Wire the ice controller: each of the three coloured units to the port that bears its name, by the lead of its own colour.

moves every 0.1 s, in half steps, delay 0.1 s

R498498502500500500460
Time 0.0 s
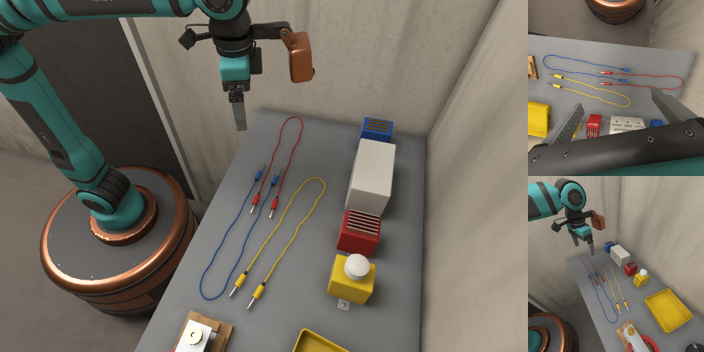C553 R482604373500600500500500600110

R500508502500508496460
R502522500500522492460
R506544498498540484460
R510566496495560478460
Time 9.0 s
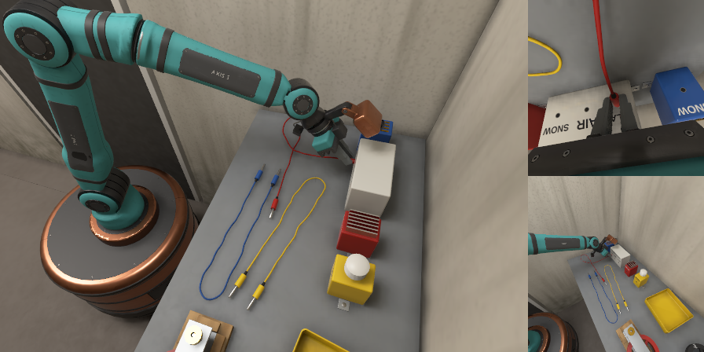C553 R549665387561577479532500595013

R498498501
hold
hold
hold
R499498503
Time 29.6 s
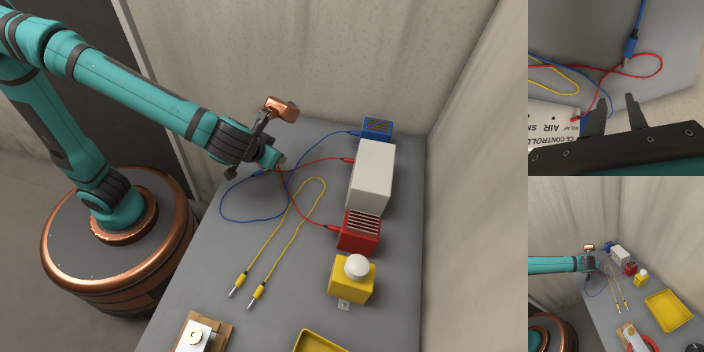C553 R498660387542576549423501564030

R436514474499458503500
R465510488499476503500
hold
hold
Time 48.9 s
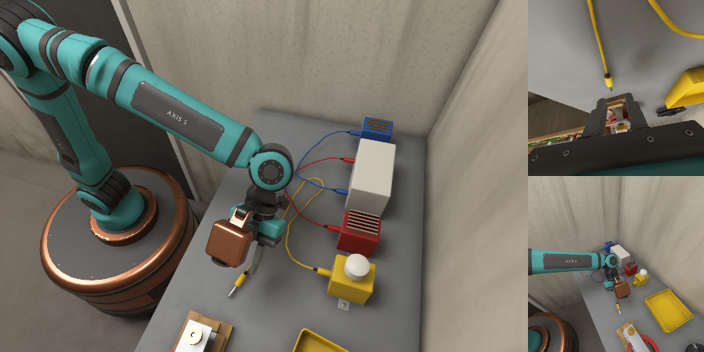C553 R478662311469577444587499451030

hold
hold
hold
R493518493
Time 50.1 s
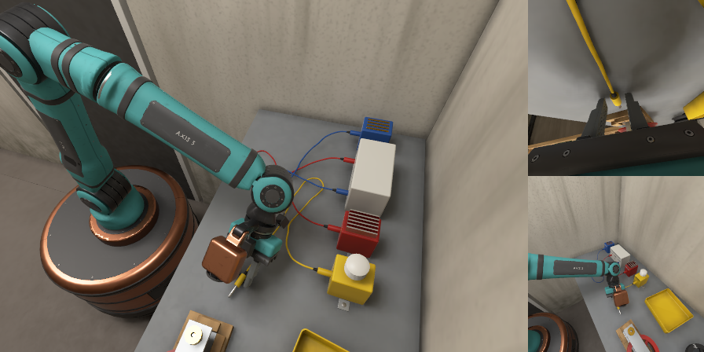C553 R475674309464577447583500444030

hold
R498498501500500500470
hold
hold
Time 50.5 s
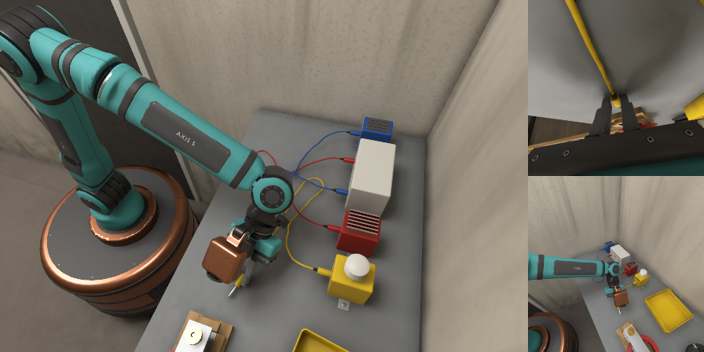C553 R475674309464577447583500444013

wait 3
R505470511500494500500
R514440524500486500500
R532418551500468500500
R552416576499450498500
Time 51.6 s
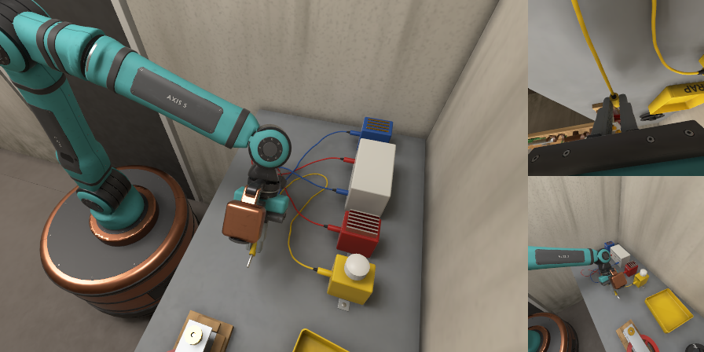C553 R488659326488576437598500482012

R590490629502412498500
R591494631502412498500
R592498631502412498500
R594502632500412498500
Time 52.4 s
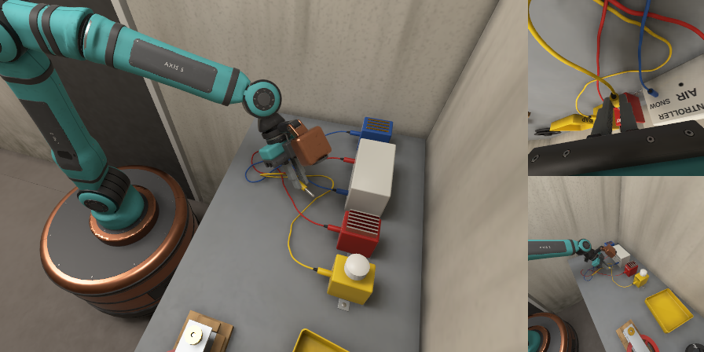C553 R516658364542577452574501567012

R598536566503428497500
R574532537503444498500
R542520514504466498500
R518508505501482497500
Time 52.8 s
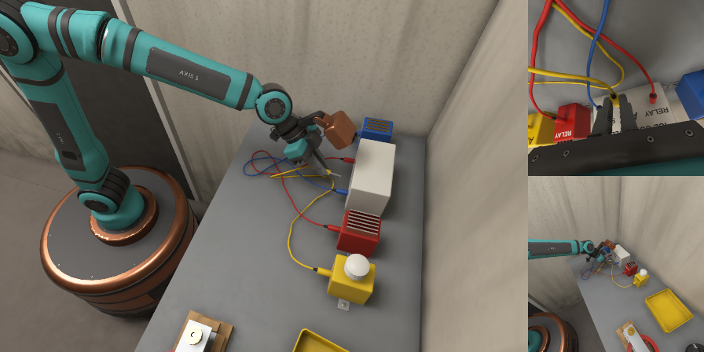C553 R534664377559577476537501593012

hold
hold
R500500500
hold
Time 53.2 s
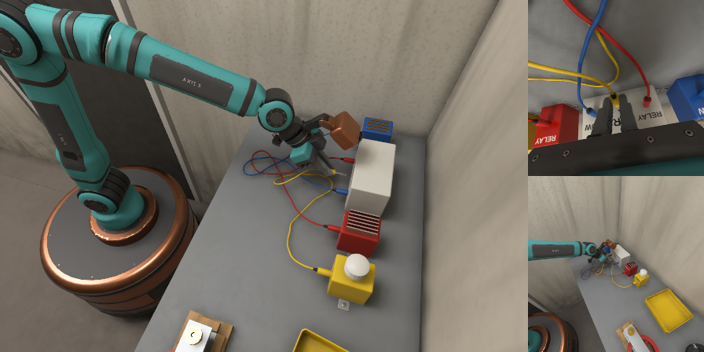C553 R535665378561577479532500595012

hold
hold
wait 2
R511498496
R523498492501498502500
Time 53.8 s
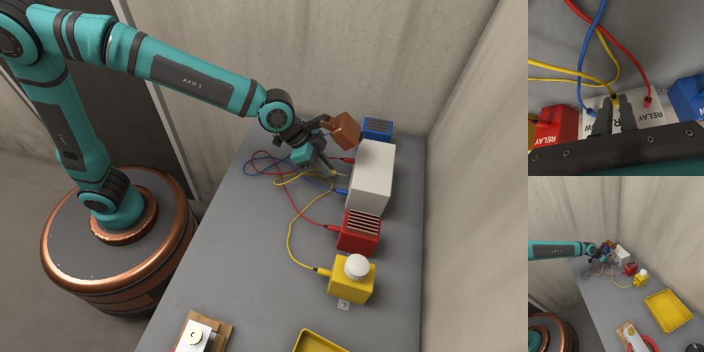C553 R535665378561577479532500595012

R536500489
R542498487
R542498488
R540498488
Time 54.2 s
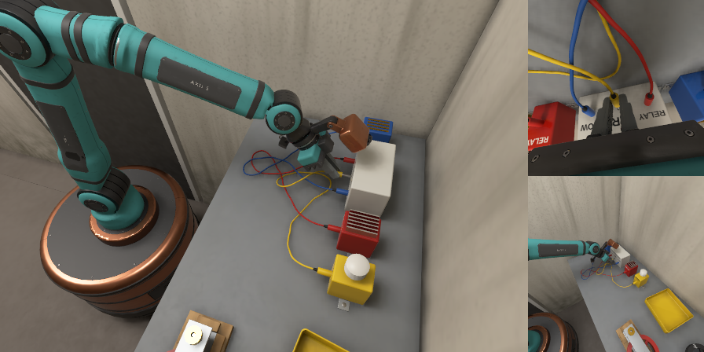C553 R541665375560578480531500595012

R537498490
R535496490
R529498492
hold
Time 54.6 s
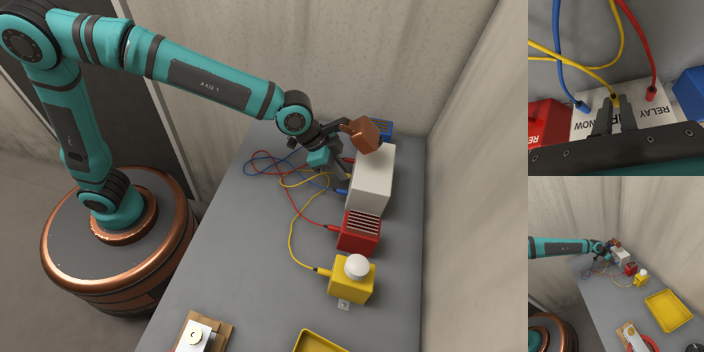C553 R545665374559578480532500595012

R514498497498500494500
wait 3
R504498501
R497498503
R495498504
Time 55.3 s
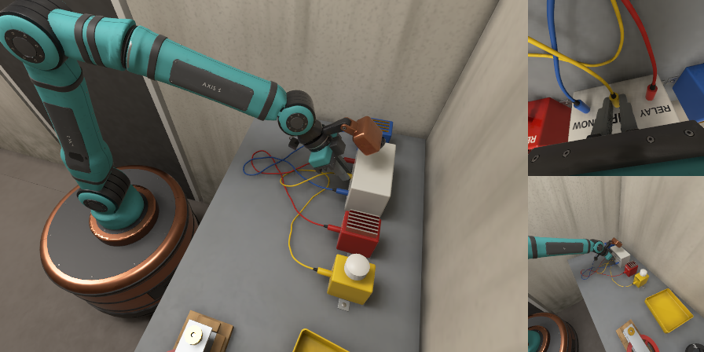C553 R545665374559578480532500595012

hold
R495498504
hold
hold
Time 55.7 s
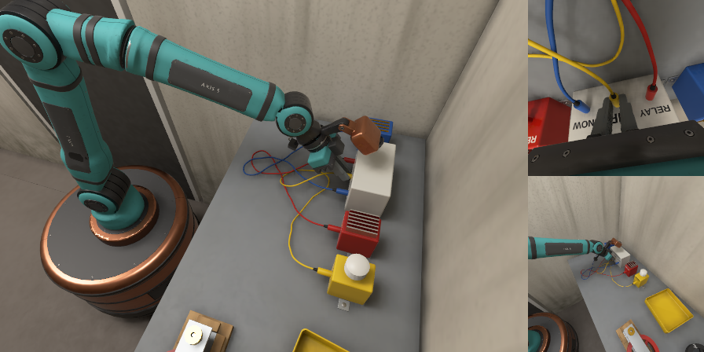C553 R545665374561577480532500595012

R498498501500500500518
hold
R500498500
hold
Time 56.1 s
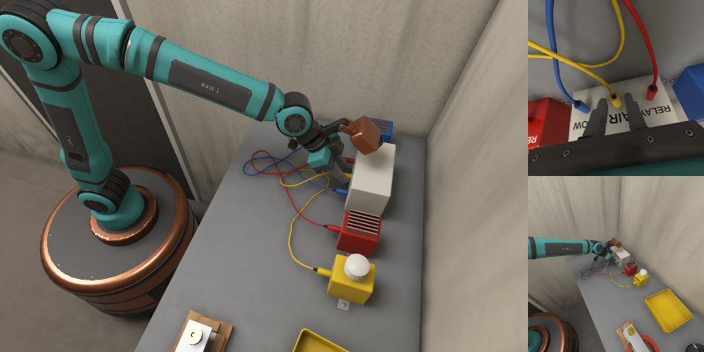C553 R545665374561577480532500595030

hold
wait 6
R497498503
hold
hold
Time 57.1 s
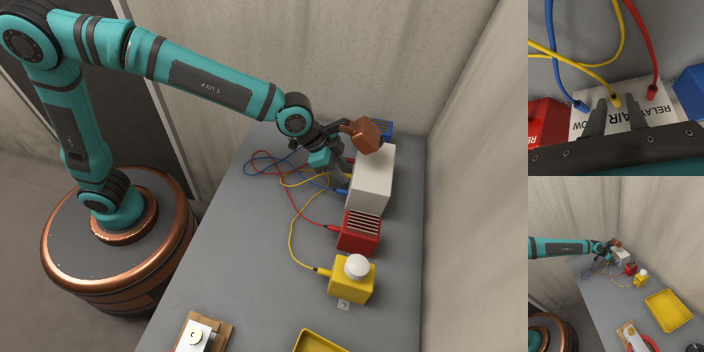C553 R545665374561577480532500595030

R484476508
R467454514
R438430523
R418420531
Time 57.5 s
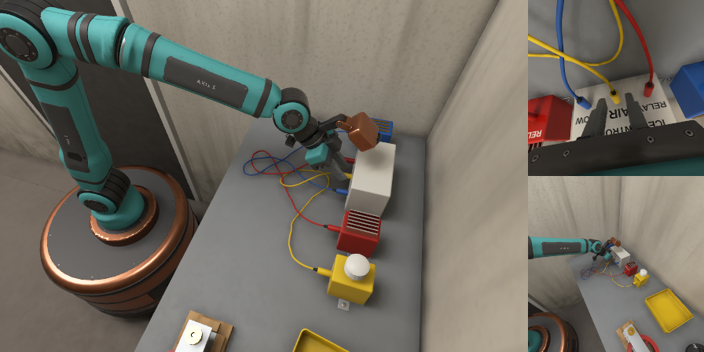C553 R543661375561577480532500595030

R400422535
R394430537
R404444533
R424456526501502502500
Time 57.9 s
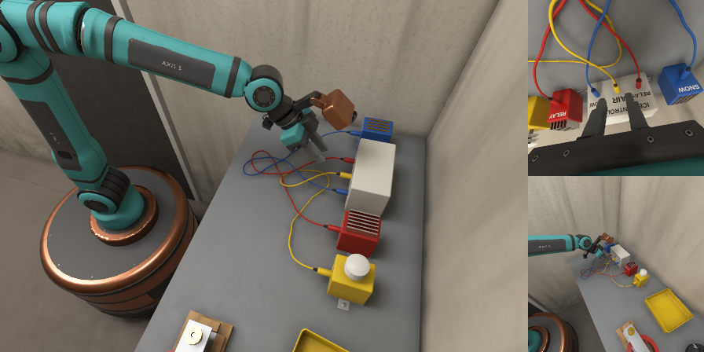C553 R527649380561577480532500595030

R453474516
hold
R491496505
hold
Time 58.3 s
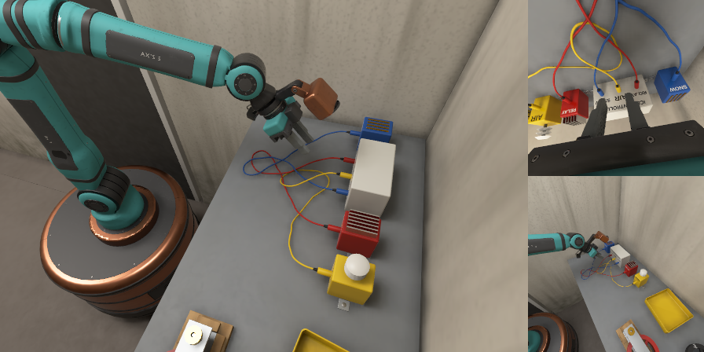C553 R519645383560577480532500595030

hold
hold
hold
hold
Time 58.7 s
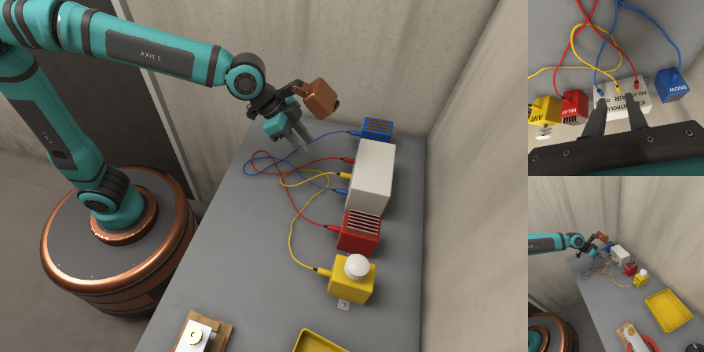C553 R519645383560577480532500595030

hold
hold
hold
hold
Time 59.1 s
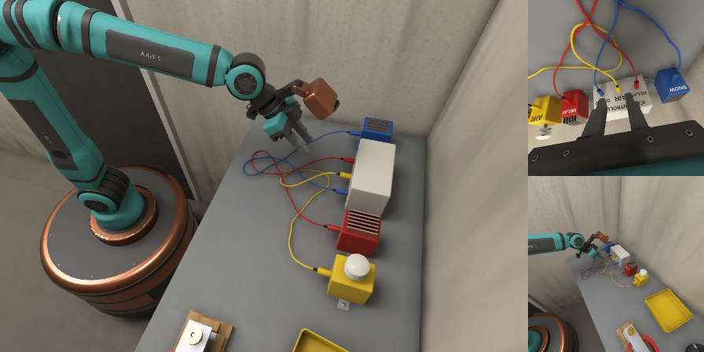C553 R519645383560577480532500595030

done
